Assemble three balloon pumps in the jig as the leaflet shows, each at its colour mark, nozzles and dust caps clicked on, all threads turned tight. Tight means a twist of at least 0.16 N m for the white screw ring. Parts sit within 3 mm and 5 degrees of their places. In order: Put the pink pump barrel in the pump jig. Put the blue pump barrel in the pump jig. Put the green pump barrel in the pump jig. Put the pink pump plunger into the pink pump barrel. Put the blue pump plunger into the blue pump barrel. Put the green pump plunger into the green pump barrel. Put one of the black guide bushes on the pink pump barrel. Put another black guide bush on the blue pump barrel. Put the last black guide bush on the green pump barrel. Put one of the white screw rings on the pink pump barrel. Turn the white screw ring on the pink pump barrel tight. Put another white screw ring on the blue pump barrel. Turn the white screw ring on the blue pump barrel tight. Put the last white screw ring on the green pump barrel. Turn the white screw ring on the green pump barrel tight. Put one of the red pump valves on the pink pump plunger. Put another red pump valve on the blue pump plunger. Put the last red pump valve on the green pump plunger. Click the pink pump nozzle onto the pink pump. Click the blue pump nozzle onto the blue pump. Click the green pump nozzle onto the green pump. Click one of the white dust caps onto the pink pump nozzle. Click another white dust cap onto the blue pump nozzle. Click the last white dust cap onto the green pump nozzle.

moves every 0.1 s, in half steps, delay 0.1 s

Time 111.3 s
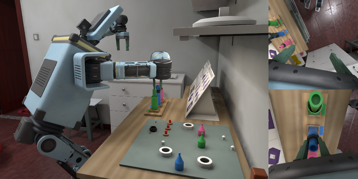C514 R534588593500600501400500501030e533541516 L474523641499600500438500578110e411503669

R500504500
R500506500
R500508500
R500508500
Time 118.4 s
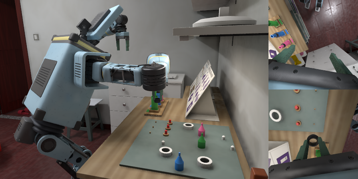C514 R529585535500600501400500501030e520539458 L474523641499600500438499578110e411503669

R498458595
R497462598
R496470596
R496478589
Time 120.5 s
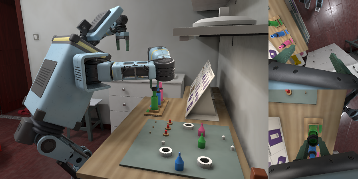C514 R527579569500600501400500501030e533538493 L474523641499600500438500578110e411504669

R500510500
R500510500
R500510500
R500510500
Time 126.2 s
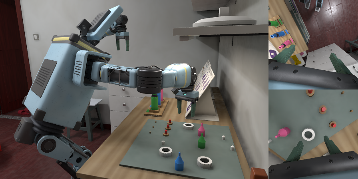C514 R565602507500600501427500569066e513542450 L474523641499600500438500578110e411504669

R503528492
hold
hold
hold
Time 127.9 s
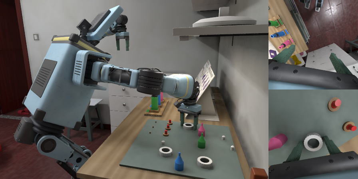C514 R567617505500600501430500571062e514544451 L474523641499600500438500578110e411504669

R498500501500500500460
R500500500500500500490
R500500500500500500490
R500500500500500500490
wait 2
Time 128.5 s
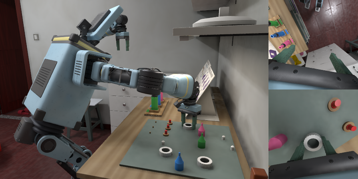C514 R567617505500600501430500571051e514544451 L474523641499600500438500578110e411504669

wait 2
R500470504
R498442511
R492428535500504500500
R489428560500508500500
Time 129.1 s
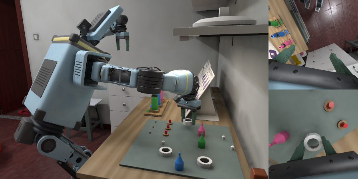C514 R567609507500600501430500572051e514543450 L474523641499600500438500578110e411504669

R485442583500512500500
R484458596500514500500
R481468602500512500500
R481470602500512500500e540498564
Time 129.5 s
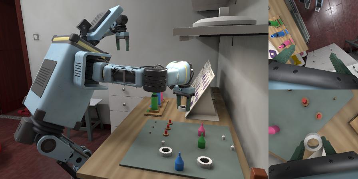C514 R563597525501600501437500578051e519543458 L474523641499600500438500578110e411504669

R479472602500514500500e541490572
R479472602501514502500e538490577
R481472602501514502500e533498580
R481470602502512499500e529496581
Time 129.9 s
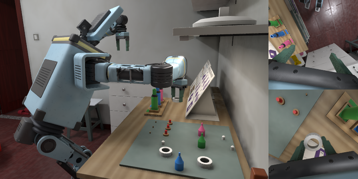C514 R558591547500600500445499584051e528541473 L474523641499600500438500578110e411504669

R479474602500512500500e526492589
R479474602500514500500
R480472604502514499500
R479476600500514500500
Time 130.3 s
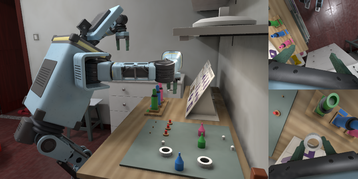C514 R553585569500600501454499589051e533540492 L474523641499600500438500579110e411503669

R477474603500514500500
R477474603502512499500e498480600
R477476603502512499500
R475478602500514500500
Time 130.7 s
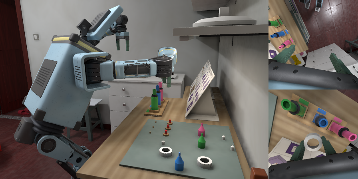C514 R548579592500600501463499593051e533537514 L474523641499600500438499578110e411504669

R475482602500514500500
R475486597501512497500
R480496576501510497500
R487506550502506499500
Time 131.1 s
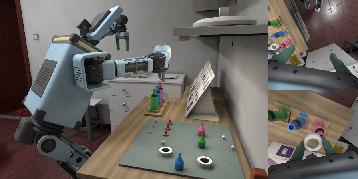C514 R542576613500600500472499596051e528535536 L474523641499600500438500578110e411504669

R497508525
R499502509500502500500
R500500500
hold
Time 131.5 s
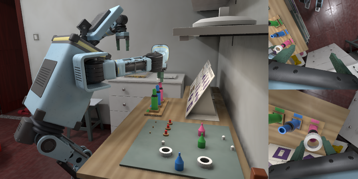C514 R541577618499600501475499597051e525535543 L474523641499600500438500579110e411504669

R500502500
R502516499e501500497
R502532499
R501540497
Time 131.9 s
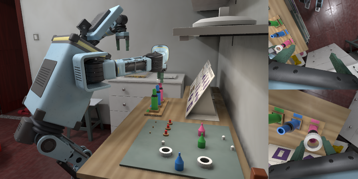C514 R541579617500600501475499597051e525535542 L474523641499600500438500579110e411503669

R499544498
R500538500
R500532500
R500518500
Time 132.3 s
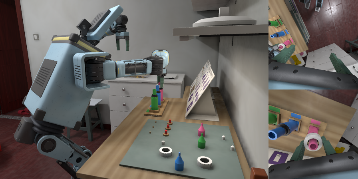C514 R541588617500600501475499597051e525539542 L474523641499600500438500579110e411503669

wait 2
R500500500
R500504500
R500508500
R500508500
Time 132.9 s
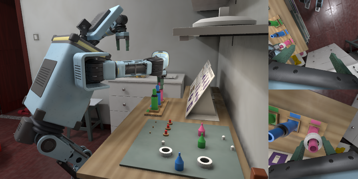C514 R541590617500600501475499597051e525541541 L474523641499600500438500578110e411503669

R500506500
hold
R500504500
R501504502
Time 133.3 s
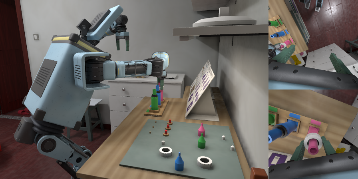C514 R541591617499600501475499597051e525541541 L474523641499600500438500578110e411503669

R500506500
R500500500
hold
hold
hold
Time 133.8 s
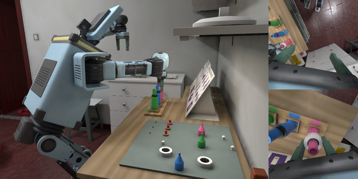C514 R541591617500600501475499597051e525542541 L474523641499600500438500578110e411503669

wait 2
R500500500500542500500
R500500500500584500500
R500500500500598500500
R500502500500600500500e500500496
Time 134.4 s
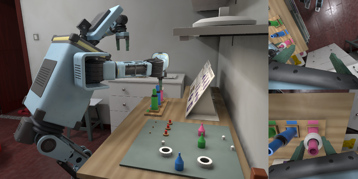C514 R541591617499600500515500599051e525542542 L474523641499600500438500578110e411503669

R500502500502600499500
R500502500502600499500
R500502500502600499500
R500502500500596500500e500500496
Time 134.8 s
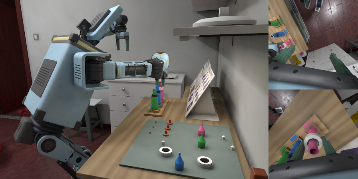C514 R541592617500600501578500562051e525543541 L474523641499600500438500578110e411503669

R503502501500566500500
R503502501502536499500
R500502500502522499500
R502502499502518499500
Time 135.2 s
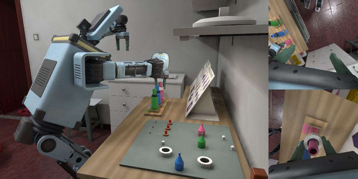C514 R541592617500600501597500524051e526543541 L474523641499600500438500578110e411503669

R503502501500518500500
R503502501500518500500
R501502502501518497500
R498500505501516497500e494532507
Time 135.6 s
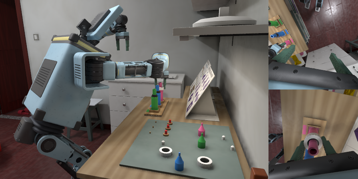C514 R541592617499600501599501510051e526544541 L474523641499600500438500578110e411503669

R500500504502518499500e485570517
R501500502502518499500e474588523
R501502497500516500500e471574524
R501502497500510500500
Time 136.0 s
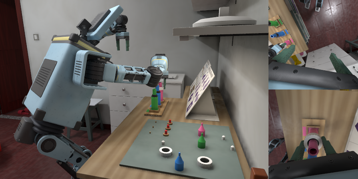C514 R541592617500600501600500497051e522556544 L474523641499600500438500578110e411503669

hold
hold
R500500500500500500510
R501500502497494499500
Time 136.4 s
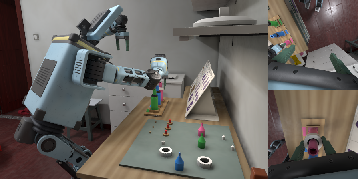C514 R541592617500600502600501494051e520560545 L474523641499600500438500579110e411503669

R501498502497456499500
R498498501500416500500
R500498500500398500500
R500500500500394500500
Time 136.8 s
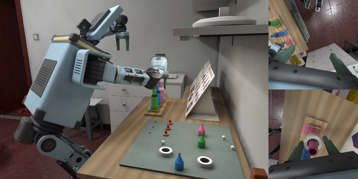C514 R541592617500600501594500535061e521559545 L474523641499600500438500578110e411503669

R500500500500394500500
R500500500500394500500
R500498500500394500500
R500500500500394500500e508484493
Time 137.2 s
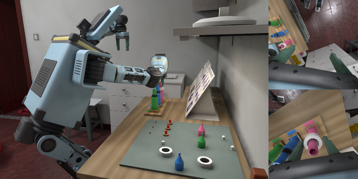C514 R541592617500600501540499592061e522557545 L474523641499600500438500578110e411503669

R500500500500394500500
R500500500500394500500
R501500502500394500500
R500500500500396500500
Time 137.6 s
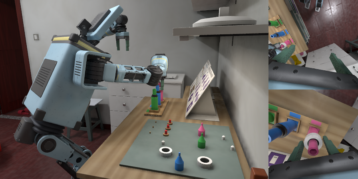C514 R541591617500600501463499593061e523554544 L474523641499600500438500578110e411503669

R500500500500394500500
R500500500500394500500e505486496
R500500500500394500500
R500498500500394500500
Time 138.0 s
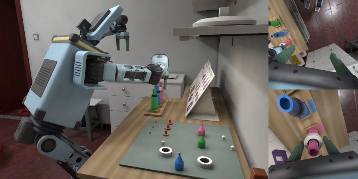C514 R541592617500600501408500538061e524552543 L474523641499600500438500578110e411503669

R500500500500394500500
R500500500500394500500
R500500500500394500500e503488497
R500500500500394500500
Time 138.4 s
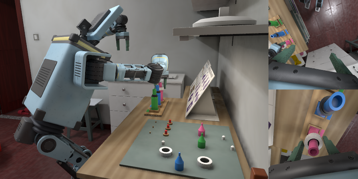C514 R541592617500600501408500461061e524551543 L474523641499600500438500578110e411503669

R500500500500394500500
R500500500500394500500
R500500500500394500500
R500500500500394500500e501490497
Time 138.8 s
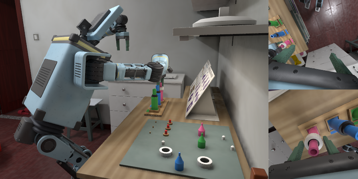C514 R541592617499600501464500407061e524549542 L474523641499600500438500578110e411503669

R500500500500394500500
R500500500502396499500
R500502500500394500500
R500500500500394500500e501490497
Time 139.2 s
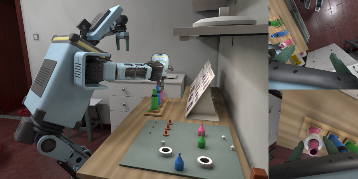C514 R541592617500600501541501409061e525547542 L474523641499600500438500579110e411503669

R500498500500394500500
R500500500500402500500
R500500500502438499500
hold
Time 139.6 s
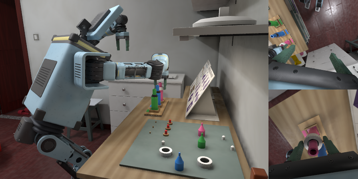C514 R541592617500600500592500460061e525546542 L474523641499600500438500579110e411503669

hold
R500500500500500500460
R500500500500500500460
R500500500500500500460
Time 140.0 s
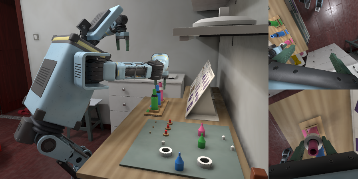C514 R541592617500600501593500464051e525546541 L474523641499600500438500578110e411503669

R502500499500500500490
R502500499498508501490
R500500500498546501490
R500500500500584500500
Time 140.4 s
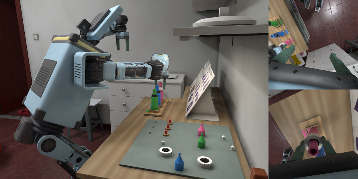C514 R541591617500600501591501458051e525546542 L474523641499600500438500578110e411503669

R500502500500602500500e500500500
R500502500500606500500
R500500500500606500500
R500500500500606500500
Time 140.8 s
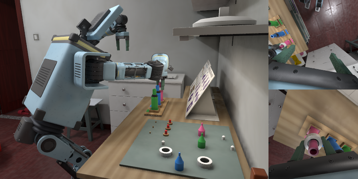C514 R541592617500600501537501407050e525546542 L474523641499600500438500579110e411503669

R500500500500606500500
R500502500500606500500e500504500
R500502500500606500500
R501500502500606500500
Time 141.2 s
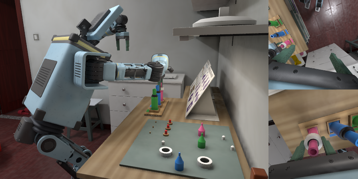C514 R541592617500600501459500409050e525548542 L474523641499600500438500578110e411503669

R501500502500606500500
R501502502500606500500
R500502500502606499500e502504499
R500500500502606499500
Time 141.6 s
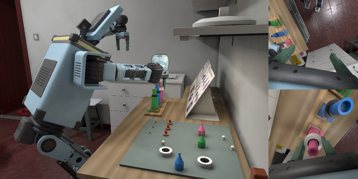C514 R541592617499600500406499465050e524550543 L474523641499600500438500578110e411503669

R500500500500606500500
R501500502500606500500
R501502502499606498500
R500502500502606499500e501506502
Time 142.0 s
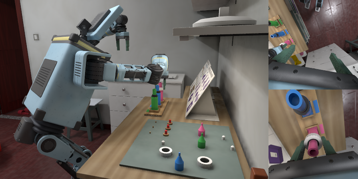C514 R541592617499600500410499543050e524552543 L474523641499600500438500578110e411503669

R502500499502606499500
R502502499500606500500
R501502502500606500500
R500502500499606498500
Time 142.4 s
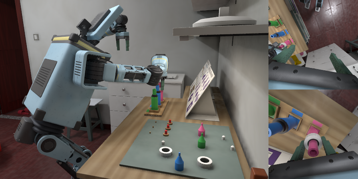C514 R541592617499600501467499594050e523554543 L474523641499600500438500579110e411503669

R500502500499606498500e497508503
R502502499500606500500
R502502499500606500500
R500502500499606498500
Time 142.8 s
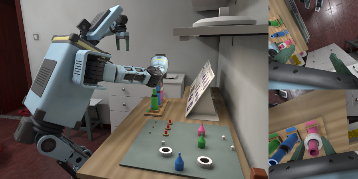C514 R541592617499600501544499590050e522556544 L474523641499600500438500578110e411503669

R500502500499606498500
R500502500500606500500e497508503
R502502499500606500500
R502502499498600501500
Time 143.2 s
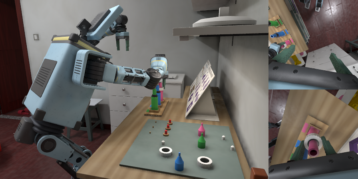C514 R541592617500600501595500531050e521559545 L474523641499600500438500578110e411503669

R500502500498562501500
R500502500500522500500
hold
hold
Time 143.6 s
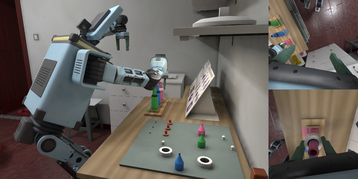C514 R541592617500600501600500494050e520561546 L474523641499600500438500578110e411503669

R500502500500500500511
hold
R500500500
hold
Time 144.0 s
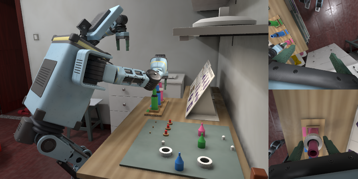C514 R541593617500600501600500494061e520561546 L474523641499600500438500579110e411503669

R500498500500492500500
R500498500500454500500
R500498500500416500500
R500500500500396500500
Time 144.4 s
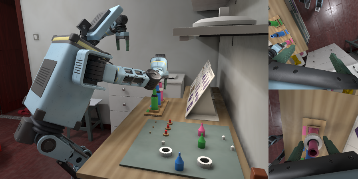C514 R541592617500600501599500517062e520560546 L474523641499600500438500578110e411503669

R500500500500392500500e510482492
R500500500500392500500
R500500500500392500500
R500500500500392500500
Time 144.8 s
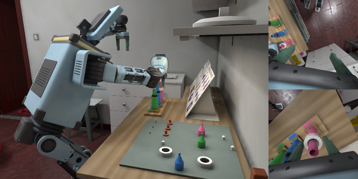C514 R541592617500600501556500583062e522557544 L474523641499600500438500578110e411504669

R502500499500392500500
R500500500500392500500e506484493
R500500500500392500500
R500498500500392500500
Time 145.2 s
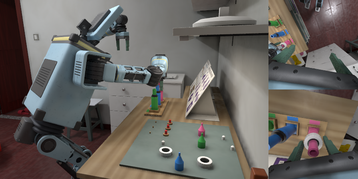C514 R541592617500600501479499598062e523555544 L474523641499600500438500579110e411503669

R500500500500394500500
R500500500500392500500
R500500500500392500500
R500500500500392500500e504486499
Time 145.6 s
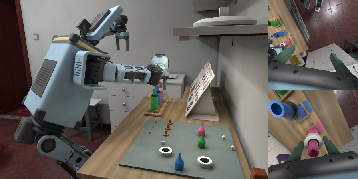C514 R541592617500600501414499552062e523553543 L474523641499600500438500579110e411503669

R500500500500392500500
R500500500500392500500
R500500500500392500500
R500500500500394500500
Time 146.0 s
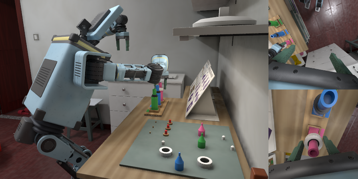C514 R541592617500600501404500474062e524551543 L474523641499600500438500579110e411503669

R500500500500394500500e503488497
R500500500500392500500
R500500500500392500500
R500500500500392500500
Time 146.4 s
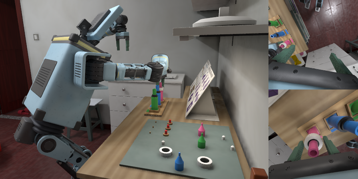C514 R541592617499600500452500412062e525549542 L474523641499600500438500578110e411503669

R500498500502392499500
R500500500502392499500e504490499
R500500500500392500500
R500500500500392500500
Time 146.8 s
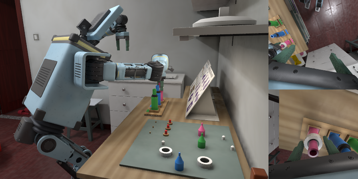C514 R541592617500600501531501405062e525548542 L474523641499600500438500579110e411503669

R500502500500392500500
R500500500500392500500
R500500500500400500500e502490499
R500500500500438500500
